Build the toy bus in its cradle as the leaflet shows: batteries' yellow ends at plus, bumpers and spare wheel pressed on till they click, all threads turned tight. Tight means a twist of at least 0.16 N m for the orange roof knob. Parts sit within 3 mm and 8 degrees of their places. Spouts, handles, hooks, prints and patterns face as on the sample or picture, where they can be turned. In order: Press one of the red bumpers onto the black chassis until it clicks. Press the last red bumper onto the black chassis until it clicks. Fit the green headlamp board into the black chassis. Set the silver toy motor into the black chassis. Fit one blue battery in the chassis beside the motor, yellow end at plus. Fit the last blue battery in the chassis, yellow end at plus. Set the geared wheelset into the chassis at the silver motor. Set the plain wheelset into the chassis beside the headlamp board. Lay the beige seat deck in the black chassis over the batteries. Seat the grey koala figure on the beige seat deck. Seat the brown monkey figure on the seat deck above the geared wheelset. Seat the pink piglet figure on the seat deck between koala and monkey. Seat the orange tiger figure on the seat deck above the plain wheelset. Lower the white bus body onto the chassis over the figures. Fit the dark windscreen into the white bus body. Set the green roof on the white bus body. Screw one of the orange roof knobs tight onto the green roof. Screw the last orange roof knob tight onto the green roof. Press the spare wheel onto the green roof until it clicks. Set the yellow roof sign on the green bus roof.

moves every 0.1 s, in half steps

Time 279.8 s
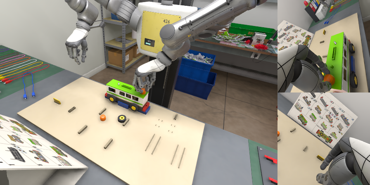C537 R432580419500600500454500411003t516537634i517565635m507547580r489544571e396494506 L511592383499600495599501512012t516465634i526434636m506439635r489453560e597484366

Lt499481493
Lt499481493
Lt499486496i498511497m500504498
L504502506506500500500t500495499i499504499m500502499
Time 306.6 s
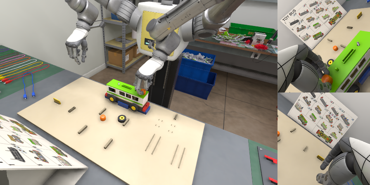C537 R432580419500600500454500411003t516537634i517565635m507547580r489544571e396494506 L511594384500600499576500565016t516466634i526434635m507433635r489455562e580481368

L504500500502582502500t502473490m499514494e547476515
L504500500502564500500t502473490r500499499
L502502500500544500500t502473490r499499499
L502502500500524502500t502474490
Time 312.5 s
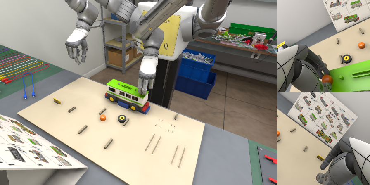C537 R432580419500600500454500411003t516537634i517565635m507547580r489544571e396494506 L511594384501600500519500598016t516466633i526434635m507434635r490457566e560480372

L504500500500584502500t502474490i498514495m499514494r500499497e579490485
L504502500500586502500t502474490r500499497
L504502502500586500500t502474490r500499497
L504502502500586500500t502474490e570488502
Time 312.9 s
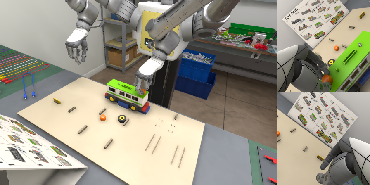C537 R432580419500600500454500411003t516537634i517565635m507547580r489544571e396494506 L511594384500600499574500568015t516466633i526435635m506435635r489456562e577478370

L504502500502584500500t501475490r500499498
L504502500502570500500t501474490
L504502500500550500500t501475490r499498499
L504502502500528500500t501475490
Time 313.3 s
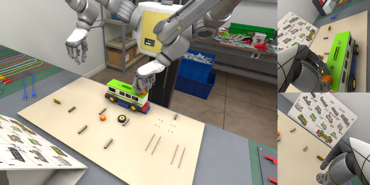C537 R432580419500600500454500411003t516537634i517565635m507547580r489544571e396494506 L511594384500600499597500523015t516465633i526434635m506435635r489454560e583473373

L504502502502512500500t501475490
Lt501475490
Lt500476491
L502498502500500500500t500476491i497514495m500514493
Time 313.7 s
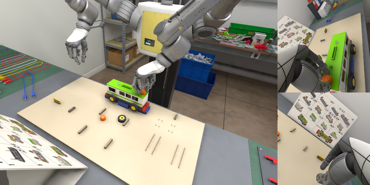C537 R432580419500600500454500411003t516537634i517565635m507547580r489544571e396494506 L511594384500600499598500518015t516465633i526434635m506435635r489453560e583473373

Lt500476491
Lt500476491
Lt500476491
Lt500477491i498513495
Lt500489497i499506498m500507497
Lt500501500i499500500m500500501
Li500499500m500499500
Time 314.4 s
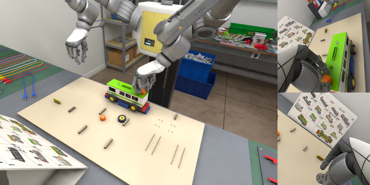C537 R432580419500600500454500411003t516537634i517565635m507547580r489544571e396494506 L511593384500600499598500518017t516467633i525432635m505434636r489453560e583473374

hold
Lt500500499i500499500m500499500
Lt500501500i500499500m500498500
Lt499505500i500495500m500494500r500501501
Lt499507501i500493500m501491500r500502505
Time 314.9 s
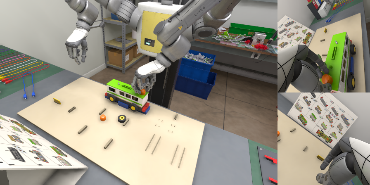C537 R432580419500600500454500411003t516537634i517565635m507547580r489544571e396494506 L511593384500600500598500518025t515470633i526428635m505429635r489454561e583472374

Lt499505501i500495500r501503507
Lm501497500r501502507
Lm501500500r500501506
Lr500500504
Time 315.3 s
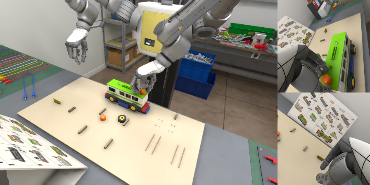C537 R432580419500600500454500411003t516537634i517565635m507547580r489544571e396494506 L511594384500600500598500518033t515474634i526425635m507424636r489457569e583472374

Lm500501500
hold
Lt500501500
L502492502
L504480502
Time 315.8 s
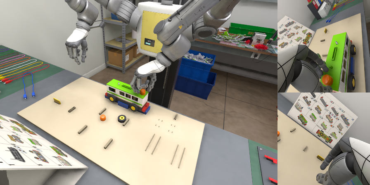C537 R432580419500600500454500411003t516537634i517565635m507547580r489544571e396494506 L511593384500600499598500518033t515474634i526425635m507425635r489456571e583472374

L504472502
L502470502
L502476502
L502488500
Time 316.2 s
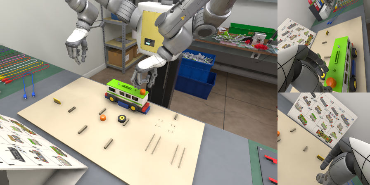C537 R432580419500600500454500411003t516537634i517565635m507547580r489544571e396494506 L511587384500600499598500518033t514474634i526425635m507425635r489456571e583465380

hold
hold
hold
Rt499497501i500503501m500500501
Rt498487503i499516503m499501514
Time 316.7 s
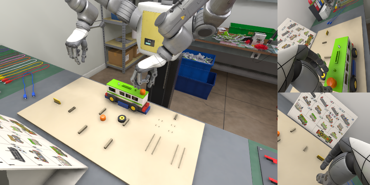C537 R432580419500600500454500411003t516536634i517565635m507547580r489544571e396494506 L511587384500600500598500518033t514474634i526425635m507425635r489456571e583465381

Rt495471503i503532503m498517539
Rt494461499i506536500m497548550
Rt495466496i506530496m499560538
Rt497480496i506517496m502544514
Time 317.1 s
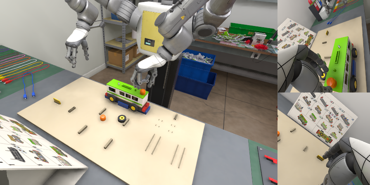C537 R432580419500600500454500411083t510498635i522605637m504589634r489544571e396494506 L511587384500600500598500518033t514474634i526425635m507425635r489456571e583465381

Rm503524502
hold
Rt500501500m500499500
R507502492500498500500t501504501i501500500m500492500 L514496493500492500500
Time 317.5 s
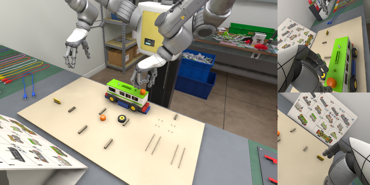C537 R432580419500600500454500411104t509490633i525609636m507611635r489544571e396494506 L511587384500600500598500518033t514474634i526425635m507425635r489456571e583465381

R517510479500492500500t501507501i501496500m500489500 L533490480500478500500
R530518462500486500500t501509500i500493499m500489500 L558484464500460500500
R539524449500484500500t502510500i500495499m500489500 L579476449500446502500
R542528441500482500500t502510500i500497498m500489500 L592472440500438502500e609506513
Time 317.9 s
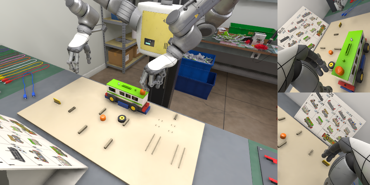C537 R437584411500600500462500408082t510501634i525601636m507597635r489544571e396494494 L522584376499600500590501544033t514474634i526425635m507425635r489456571e596464382

R544530435498478500500t502510500i500496499m500489500 L596472436500432500500e633530506
R546532433498478500500t502510500i500493500m500489500 L594472438500434498500e636552504
R548534431498478500500t502510500i500490500m500490500 L591474442502438498500e627562506
R548534429498476500500t502510500i500489500m500495500 L569488456500452498500e588558501
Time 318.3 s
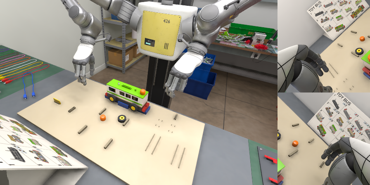C537 R446590399500600500475500403062t512512634i525595636m507585635r489544571e399495473 L539579364499600500563501577033t514474634i526425635m507425635r489456571e626474384

R548534429498476500500t502510500i500489500m500495500 L543510475500470498500e541548487
R546536429498476498500t501508500i500490500m500496500 L519516489500484498500e511528483
R544536429498476498500t500502500i500495500 Le497510490
R544534433498476500500t500502500i500495500
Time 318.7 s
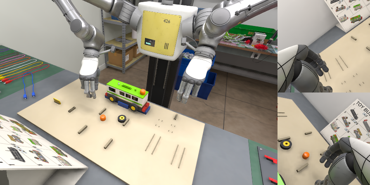C537 R458600381500600501495501400040t514523634i525581636m507578635r489544571e405500455 L548580359499600501546500589033t514474634i526425635m507425635r489456571e632481382

R544532435498478500500i500498500m500498500
R540530441498480498500t500506499i500496499m500496499r500500498e534526438
R533530450498484498500t500501500i500498500m500501500r500500501
R522528463498488500500m500502500r500500501
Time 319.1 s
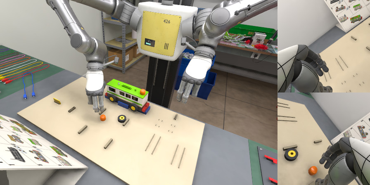C537 R466606369500600501509501400034t515526634i525578635m507575635r489544570e413506442 L548580359500600500546500589033t514474634i526425635m507425635r489456571e632481383

R511528479498492500500
R504520494
R500508500
hold
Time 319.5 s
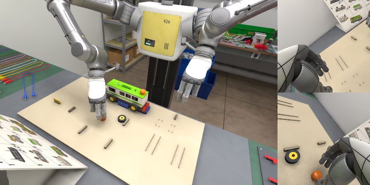C537 R468611364500600500514500401037t514525634i525577636m507577635r489544571e414509438 L548580359500600500546500589033t514474634i526425635m507425635r489456571e632481383

hold
hold
hold
R496498504 L498498502
hold
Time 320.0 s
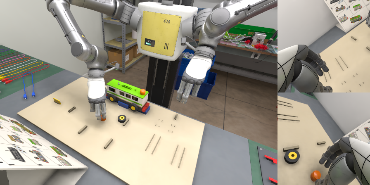C537 R468611364500600500514500401037t514525634i525577636m507577635r489544571e414509438 L548580359500600500546500589033t514474634i526425635m507425635r489456571e632481383

hold
hold
R500512502
R500524502498498500500
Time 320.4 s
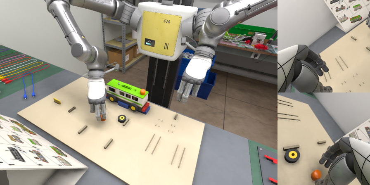C537 R468613364500600500514500401037t514525634i525577636m507577635r489544571e414510438 L548580359500600500546500589033t514474634i526425635m507425635r489456571e632481383

R500528504
R500522504
R500512502
hold
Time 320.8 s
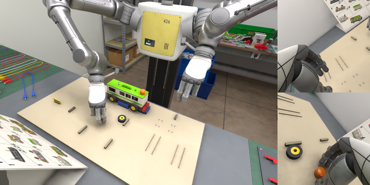C537 R468617364500600499515499401037t514525634i525577636m507577635r489544571e413514437 L547580359500600500546500589033t514474634i526425635m507425635r489456571e632481383

hold
R500498504
Rt500501500i500497500m500498500
Rt501504500i500494500m500495500
Ri500494500
Rt501504500i500494500m500495500
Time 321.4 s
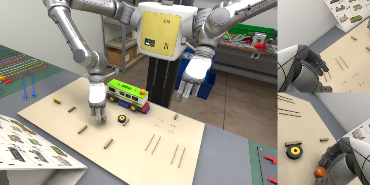C537 R468617364500600499515499401031t515527634i525573636m507574635r489544571e413514437 L548580359500600500546500589033t514474634i526425635m507425635r489456571e632481383

Rt501503500i500494500m500495500
Rt501503500i500494500m500495500
Rt501503500i500494500m500495500
Rt501504500i500494499m500495500
